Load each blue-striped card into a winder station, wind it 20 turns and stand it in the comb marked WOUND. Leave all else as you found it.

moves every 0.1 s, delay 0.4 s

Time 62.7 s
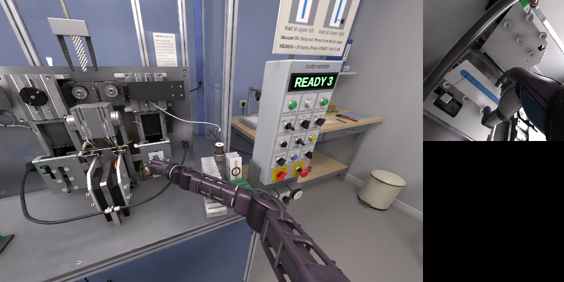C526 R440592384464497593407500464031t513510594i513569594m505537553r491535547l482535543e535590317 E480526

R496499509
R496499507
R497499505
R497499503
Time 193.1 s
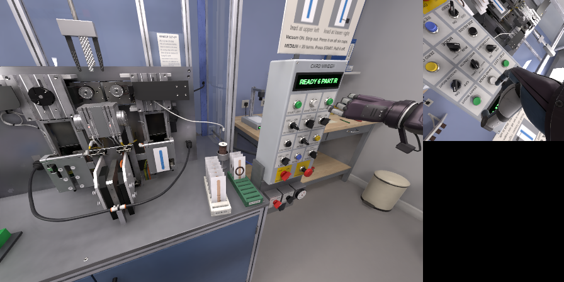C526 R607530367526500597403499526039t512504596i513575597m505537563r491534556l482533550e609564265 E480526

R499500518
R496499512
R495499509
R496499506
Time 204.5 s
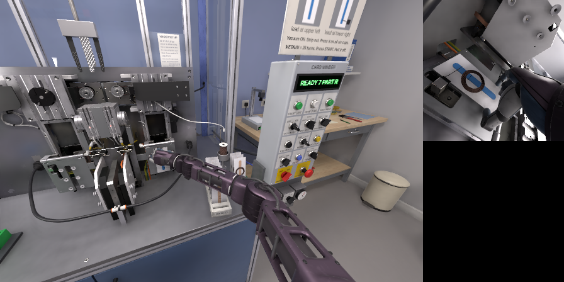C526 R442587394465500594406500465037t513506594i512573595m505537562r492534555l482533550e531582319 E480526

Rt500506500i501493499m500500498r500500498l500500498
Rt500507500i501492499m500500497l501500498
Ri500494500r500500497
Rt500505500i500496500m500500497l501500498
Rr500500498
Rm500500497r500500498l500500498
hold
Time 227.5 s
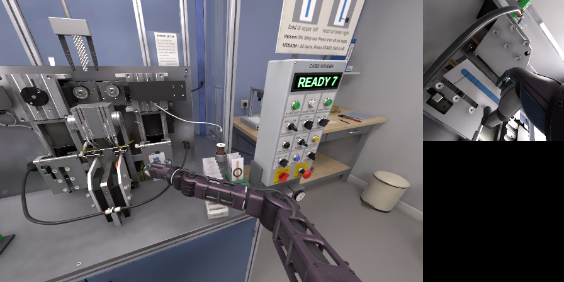C526 R444590377465495594406501465032t513509593i513569593m505538553r491535547l482535543e541589317 E480526

R500499499
hold
hold
R499499499
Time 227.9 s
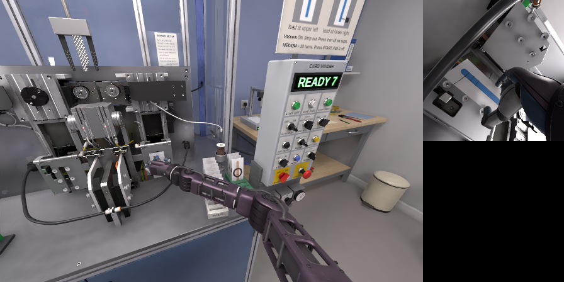C526 R442591383465495594406501465032t513509593i513569593m505538553r491535547l482535543e536590317 E480526

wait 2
R497499505
R495498511501501501500
R495498513
R495500512
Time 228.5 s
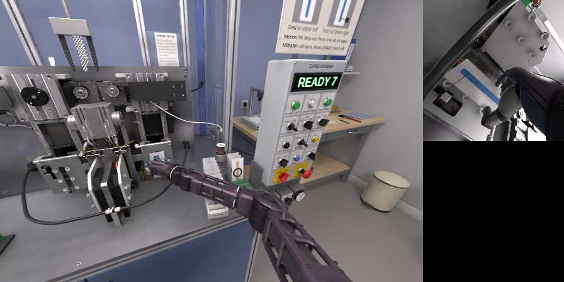C526 R442591383466495594406501466032t513509593i513569593m505538553r491535547l482535543e536590317 E480526

R496499509
R496499507
R497499505
R497499504
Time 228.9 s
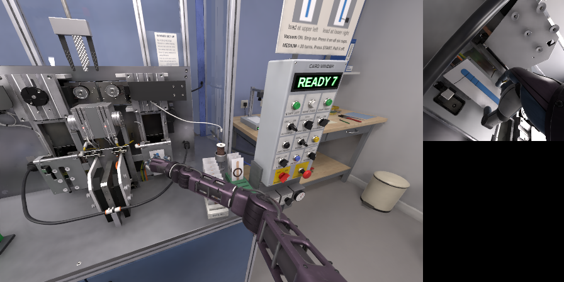C526 R440591388466494594406501466032t513509593i513569593m505538553r491535547l482535543e531590316 E480526

hold
hold
hold
Rt500504500i500496499r500501500l500500501
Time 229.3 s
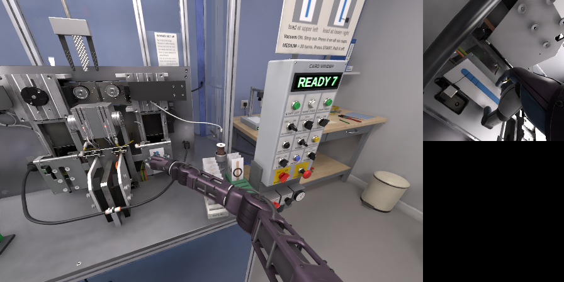C526 R439591391466494594406501466032t513509593i513569593m505538553r491535547l482535543e528590317 E480526

Rt500501502i500499502m500499504r500500501l501499503
Rt500497504i500503504m500499507r500499505l501498506
Rt500496503i500505504m500500506r500498508l500499504
R499500502t499495503i499507503m500500505
Rt499494502m500500503l500500501
R501500499t499493502i500501500l500500501
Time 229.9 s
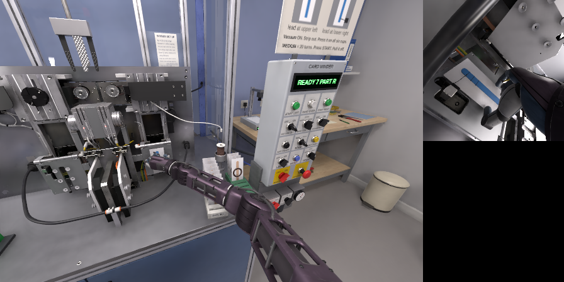C526 R439591391467494594406500467032t513509593i513569594m505537555r491535548l482534545e527590317 E480526

R504500493t498493502
R507499485i500499500l501500501
R508497477499499500500t499500500
R511492469498499499500t501503499
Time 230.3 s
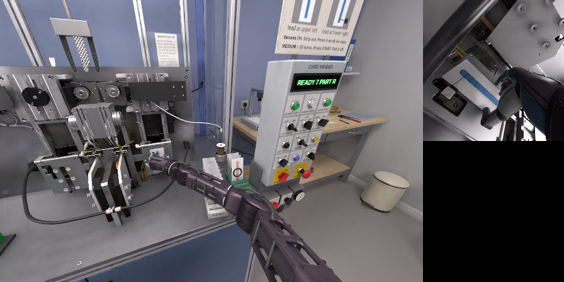C526 R438591391467494594406500467036t514507595i512575597m505537562r491533555l482533548e528590317 E480526

R516486463496499499500
R523480461496499499500l500499501
R530472464
R535467468499500499500e544466498
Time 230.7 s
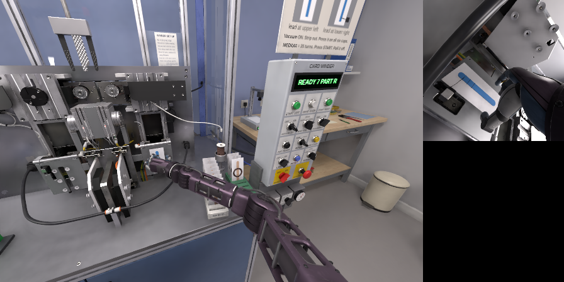C526 R441590384466495594406500466041t512502597i513575597m505537562r491534555l482533549e537589317 E480526

R538466472
R541468475500502500500
R544471478500503500500
R547473482500504500500
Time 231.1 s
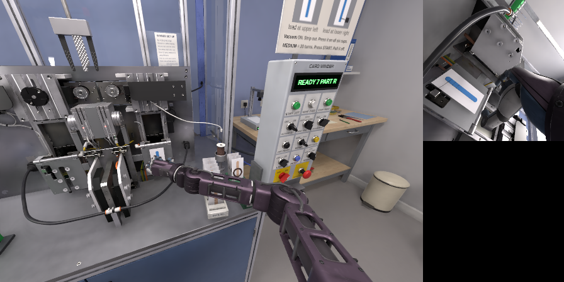C526 R451582370466499594406500466039t513504596i512575597m505537562r491533555l482532550e554579317 E480526

R550476486500505500500
R552478488500506500500
R553479488500506500500
R554479488500506500500
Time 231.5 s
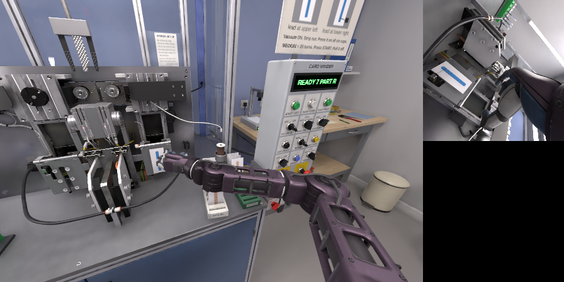C526 R469570360468500595405500468039t513504596i512575597m505537562r491533555l482532550e571569312 E480526

R553479489500507500500
R553479489500507500500
R553479489500507500500
R553480489501506500500
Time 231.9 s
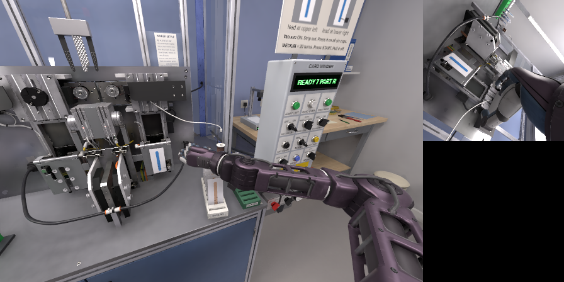C526 R490561356476500597403500476039t513504596i512575597m505537562r491533555l482532550e588563300 E480526

R552480489501506500500
R552480491500507500500
R553481493500507500500
R552483497500507500500e513508461
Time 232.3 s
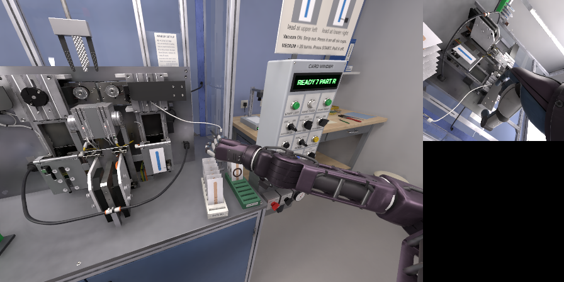C526 R512553352485500599401500485039t513504596i512575597m505537562r491533555l482532550e602562283 E480526

R553484500500507500500e509508467
R552485503500507500500
R552486507500507500500
R553488510500508500500
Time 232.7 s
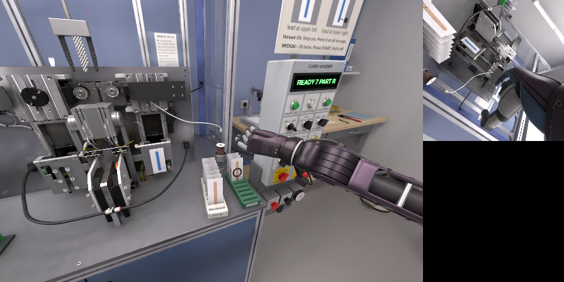C526 R533546348494500600400500494039t513504596i512575597m505537562r491533555l482532550e609564266 E480526

R553489513500508500500
R554490515500508499500
R553490516500508499500e499506502
R553489516500508500500
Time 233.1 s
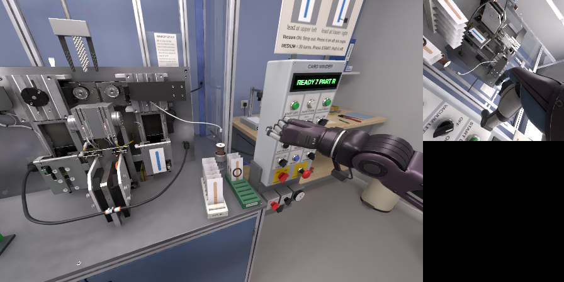C526 R555540350503500600400500503039t513504596i512575597m505537562r491533555l482532550e611566256 E480526

R553489517500508500500
R552490517500508500500
R553490516500509500500
R548491517500508500500
